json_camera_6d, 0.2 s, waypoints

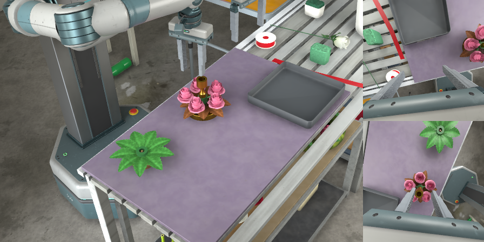R 36 -167 1508, 6 74 67, -87 -29 41, 54. L 239 -327 1697, 7 74 67, -73 49 -47, 128. Base. Camera 1086, -7 -74 -67
{"right": {"position": [0.036, -0.167, 1.508], "rotation": [-0.495, 0.604, -0.624, -0.866, -0.291, 0.406], "gripper": 0.054}, "left": {"position": [0.239, -0.327, 1.697], "rotation": [0.682, 0.454, -0.574, -0.728, 0.495, -0.475], "gripper": 0.128}, "base": [0.000, 0.000, 0.000]}

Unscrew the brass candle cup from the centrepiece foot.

{"right": {"position": [0.062, -0.164, 1.532], "rotation": [-0.576, 0.578, -0.578, -0.815, -0.344, 0.467], "gripper": 0.054}, "left": {"position": [0.238, -0.327, 1.697], "rotation": [0.682, 0.453, -0.574, -0.728, 0.495, -0.474], "gripper": 0.128}, "base": [0.000, 0.000, 0.000]}
